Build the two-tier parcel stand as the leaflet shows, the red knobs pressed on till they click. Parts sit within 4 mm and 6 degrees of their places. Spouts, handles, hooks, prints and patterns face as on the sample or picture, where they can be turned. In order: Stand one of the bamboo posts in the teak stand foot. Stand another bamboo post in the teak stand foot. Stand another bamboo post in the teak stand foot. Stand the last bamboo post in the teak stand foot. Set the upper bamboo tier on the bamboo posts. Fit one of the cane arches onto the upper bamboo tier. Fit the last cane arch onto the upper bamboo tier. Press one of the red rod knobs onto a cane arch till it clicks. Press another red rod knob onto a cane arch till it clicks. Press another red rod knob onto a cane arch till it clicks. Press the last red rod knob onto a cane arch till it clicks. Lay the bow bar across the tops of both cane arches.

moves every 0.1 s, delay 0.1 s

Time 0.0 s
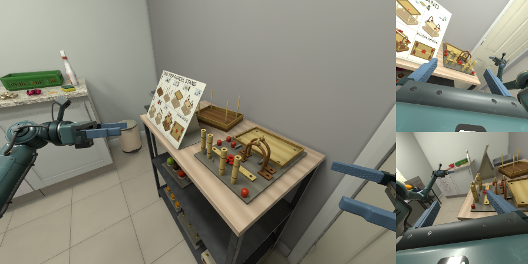C531 R566554302417507556556512582110e596610228 L445552349595507530531467411110e387588268 E507531

hold
R500498500 L500498500
R500494500e500494500 L500494500e500494500
R500489500e499489499 L500489500e500488500
R500485500e499484499 L500484500e500484499
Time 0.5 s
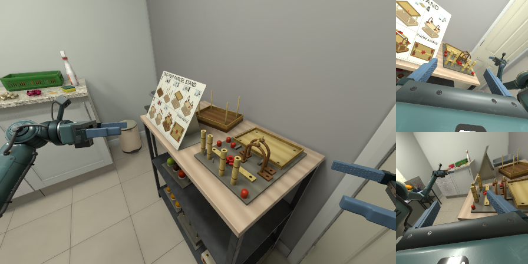C531 R566553302417507556556512582110e596611228 L445552349595507530531467411110e387588268 E507531

R500480500e501481501 L500480500e500481500
R500475500e503478503 L500475500e499478502
R500476500e503478502 L500476500e499478501
R500479500e501480500 L500480500e500480500
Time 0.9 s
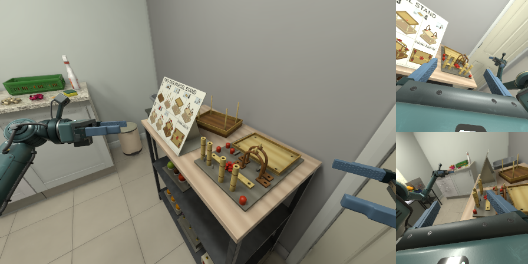C531 R566552302417507556556512582110e597611228 L445551349595507530531467411110e387588268 E507531

R500481500e500480500 L500481500e500481500
R500480500e500480500 L500480500e500481500
R500480500e500480500 L500480500e500480500
R500481500e499481499 L500481500e500480499
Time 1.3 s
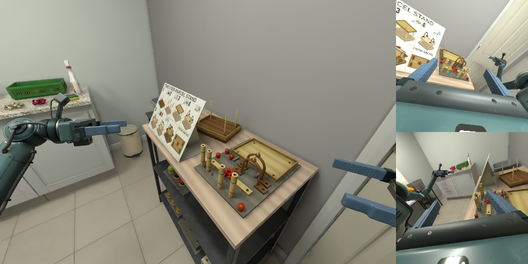C531 R566552302417507556556512582110e598610229 L445550349595508530531467411110e387588268 E507531

R500481500e499480499 L500481500e500480500
R500480500e500480500 L500480500e500480500
R500481500e499481500 L500481500e500481500
R500481500e499481500 L500481500e500481500
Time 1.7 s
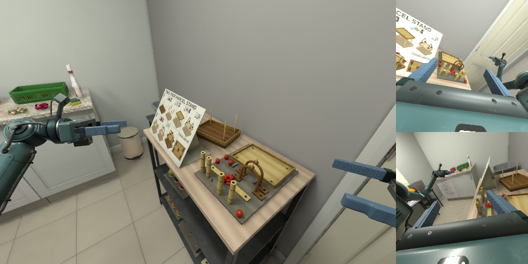C531 R566552302417507556556512582110e597610229 L445551349595507530531467411110e387588268 E507531

R500480500e500480500 L500481500e500481500
R500481500e500480499 L500481500e500481500
R500481500e500480499 L500480500e500480500
R500481500e499480500 L500480500e500480500
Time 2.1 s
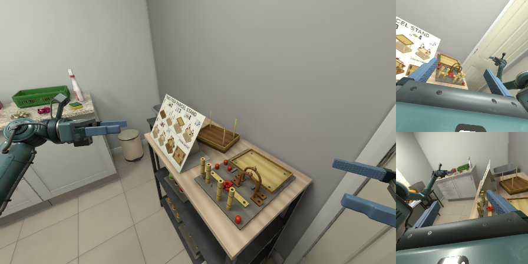C531 R566552302417507556556512582110e597610229 L445551349595508530531467411110e387588268 E507531

R500480500e499480500 L500480500e500480500
R500480500e499480500 L500481500e500480500
R500482500e498481498 L500483500e501481499
R500487500e496484496 L500488500e501485498
